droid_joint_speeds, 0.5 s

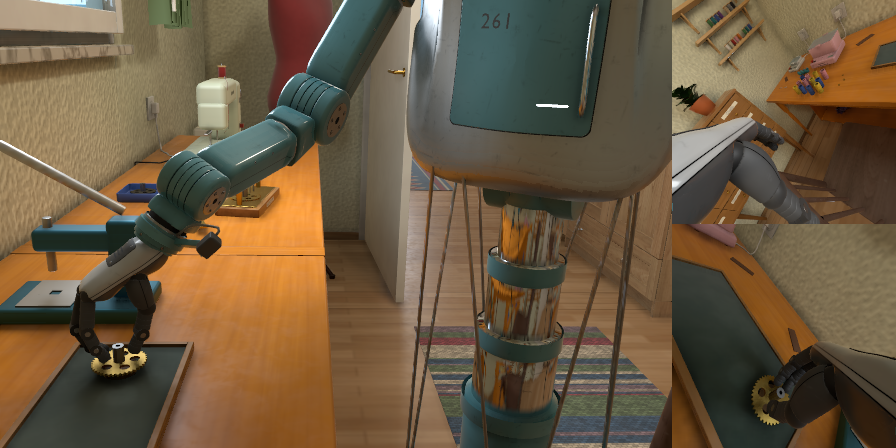R joints 29 13 -17 58 -9 -54 50, 561 -323 43, 0 0 -100, 85 -53 0, 21, tips 15 29 124, 24 64 125, 6 65 125. L joints 7 39 -4 132 24 -94 36, 406 319 269, 0 0 -100, -98 -19 0, 96, tips 15 12 123, 21 -106 124, 4 -106 125. Torso joints 422. Base. Camera 959 284 413, -78 -55 -29, -58 81 2

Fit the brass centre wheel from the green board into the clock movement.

[0.00, 0.00, 0.00, -0.01, 0.00, 0.00, 0.00, 0.88, 0.000, 0.007, 0.001, 0.000, -0.011, 0.001, 0.000, -0.010, 0.001, 0.00, 0.00, 0.00, 0.00, 0.00, 0.00, 0.00, 0.00, 0.000, 0.000, 0.000, 0.000, 0.000, 0.000, 0.000, 0.000, 0.000, 0.000, 0.000, 0.000, 0.000]
